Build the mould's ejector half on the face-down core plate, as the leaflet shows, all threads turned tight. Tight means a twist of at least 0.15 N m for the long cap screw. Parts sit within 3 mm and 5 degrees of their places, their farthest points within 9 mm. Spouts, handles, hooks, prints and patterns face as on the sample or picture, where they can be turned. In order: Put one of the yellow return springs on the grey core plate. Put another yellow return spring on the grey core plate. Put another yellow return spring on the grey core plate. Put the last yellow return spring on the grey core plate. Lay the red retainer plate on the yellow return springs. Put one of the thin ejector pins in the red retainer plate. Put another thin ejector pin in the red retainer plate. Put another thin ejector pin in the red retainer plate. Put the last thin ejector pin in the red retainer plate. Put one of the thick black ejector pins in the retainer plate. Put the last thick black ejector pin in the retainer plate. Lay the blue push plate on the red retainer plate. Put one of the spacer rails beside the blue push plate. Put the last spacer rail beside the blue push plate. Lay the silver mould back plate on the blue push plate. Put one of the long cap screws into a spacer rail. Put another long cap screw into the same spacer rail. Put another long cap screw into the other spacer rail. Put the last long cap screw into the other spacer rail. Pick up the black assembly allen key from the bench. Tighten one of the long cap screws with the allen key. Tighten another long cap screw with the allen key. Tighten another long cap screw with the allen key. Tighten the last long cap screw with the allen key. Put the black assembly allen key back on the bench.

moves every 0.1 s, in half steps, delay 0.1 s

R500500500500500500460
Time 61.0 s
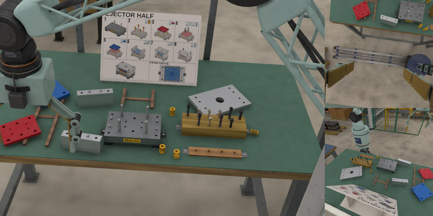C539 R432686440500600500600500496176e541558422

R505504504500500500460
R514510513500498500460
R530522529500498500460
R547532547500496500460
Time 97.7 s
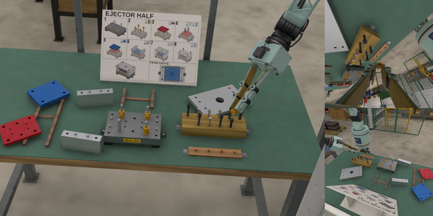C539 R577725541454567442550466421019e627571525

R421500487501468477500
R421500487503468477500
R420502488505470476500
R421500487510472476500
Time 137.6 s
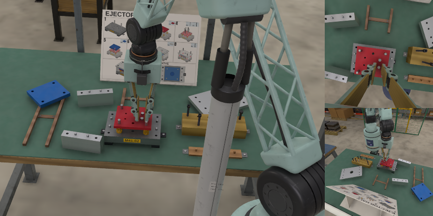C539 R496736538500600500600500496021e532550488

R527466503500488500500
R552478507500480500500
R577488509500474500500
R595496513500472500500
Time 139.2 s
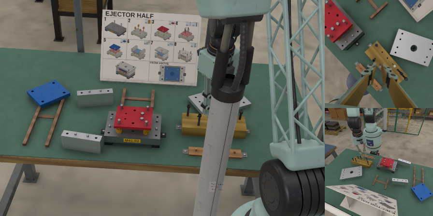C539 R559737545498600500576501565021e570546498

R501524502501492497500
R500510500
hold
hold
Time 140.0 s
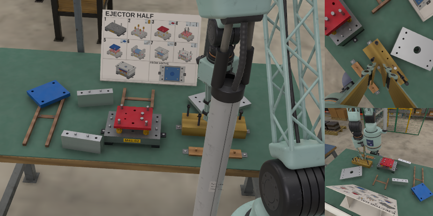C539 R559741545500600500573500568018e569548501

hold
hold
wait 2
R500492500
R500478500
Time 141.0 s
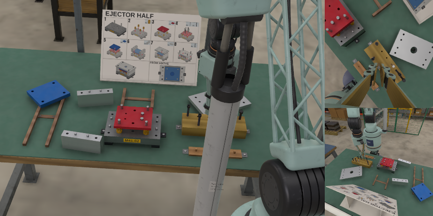C539 R559731545500600500573500568010e571540489

R456402500
R429418501
R404448501
R388474501
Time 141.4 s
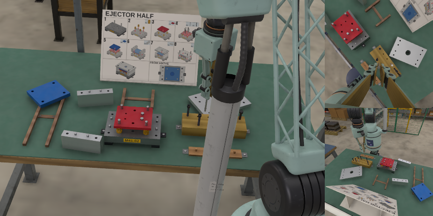C539 R549712545501600501573499568010e567533476

R380496504499500503500
R379506502
R379508502
R379510502
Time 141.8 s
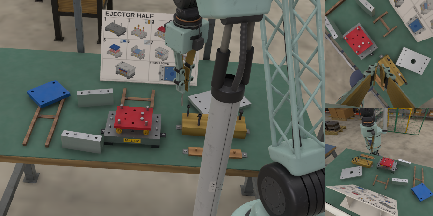C539 R525710546502600500573498568010e554536476

R381510501
R381510501
R385508501
R393508501
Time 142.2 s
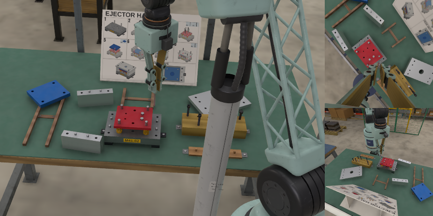C539 R501712546502600500573499568010e541541479

R409508501
R427506500
R452504500
R470504501
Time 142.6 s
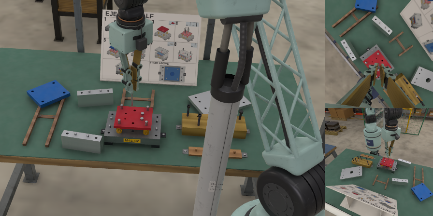C539 R484713546501600500573499568010e533545480

R487504501
hold
hold
hold
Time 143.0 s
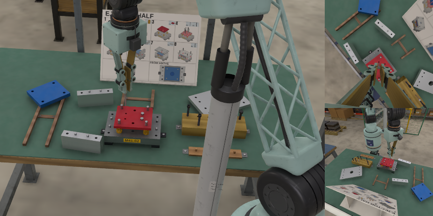C539 R481713546500600500573500568010e533545480

hold
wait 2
R500514500
R502526499
R502538499
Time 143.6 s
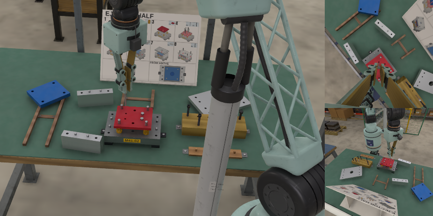C539 R481715546500600500573500568010e532546481

R503536498
R502528499
R502518499
R499510498
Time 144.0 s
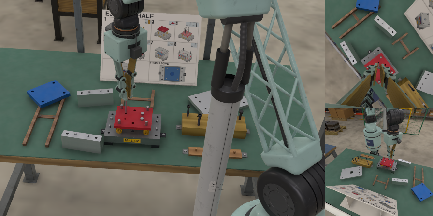C539 R482721546500600500573500568010e530548483

R500510500
hold
hold
hold
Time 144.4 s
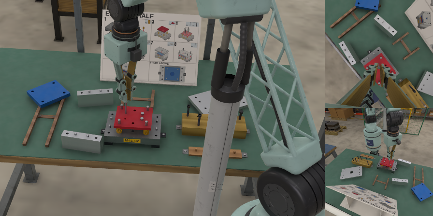C539 R482723546500600500573500568010e529549484

hold
R500510500
R499522498
R500542500
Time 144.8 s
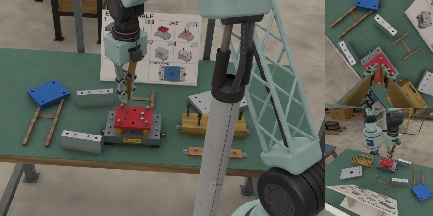C539 R482725546500600500573500568010e529550485

R500552500
R500556500
R498548501
R500534500
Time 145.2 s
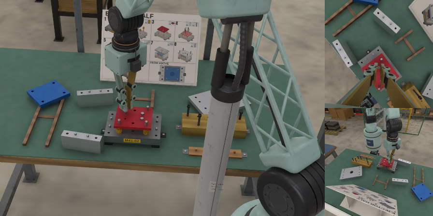C539 R482735546500600500573500568010e524555491

R500522500
hold
hold
R500500500
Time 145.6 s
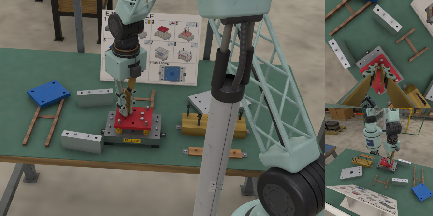C539 R482738546500600500573500568010e523557492

hold
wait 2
R500500500502500499510
hold
hold
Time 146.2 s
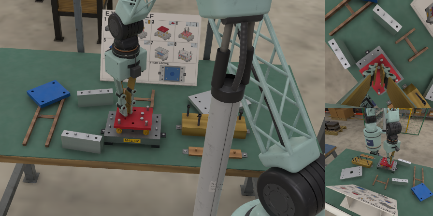C539 R482738546500600501573499568011e523557492

hold
hold
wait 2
R500498500
R500490500
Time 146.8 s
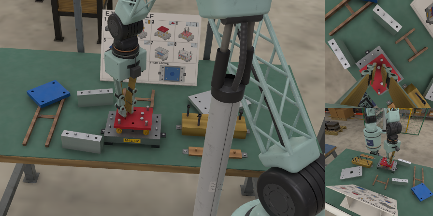C539 R482738546500600501573499568021e523557492

R500478500
R505466502
R518454504
R542458506
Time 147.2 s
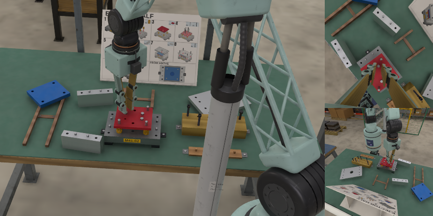C539 R483732546500600501573499568021e526553489

R574478509
R597500514
R612508515
R616506515
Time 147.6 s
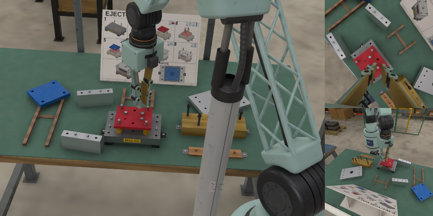C539 R501730548499600501573500568021e538549490

R619506515499500498500
R619506515
R617508516
R616508515
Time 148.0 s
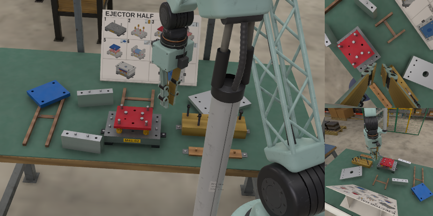C539 R525731551498600500573501568021e552547493

R619508515
R619508515
R617506516
R615508516
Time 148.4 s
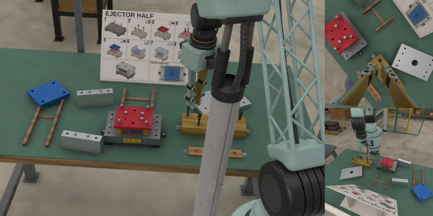C539 R549733555498600500573501568021e566546497

R609510514
R590520513
R561534511
R533540506
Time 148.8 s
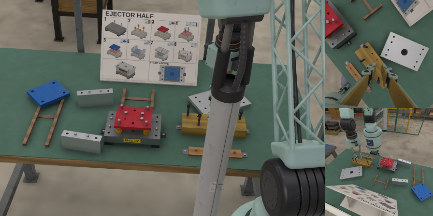C539 R568737557498600500573502568021e577548502

R513534502
R504518500
R500508500
hold
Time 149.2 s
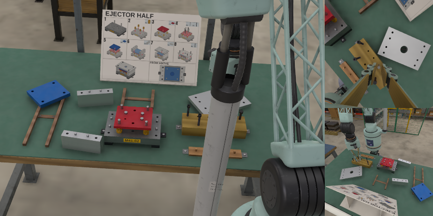C539 R570741557500600500573500568021e576551506

hold
R500500500500500500479
hold
hold
hold
